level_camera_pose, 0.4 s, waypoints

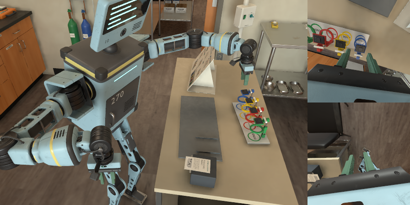R -177 787 563, -1 100 -1, -100 -1 -6, 29. L 516 775 1226, 10 99 0, 1 0 100, 50. Base. Camera 992, -1 60 80, 100 1 0
R456697391499600499400499494029 L629694557510599500501500600050 B500500500

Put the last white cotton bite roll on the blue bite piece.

L608688553501600500501500600050
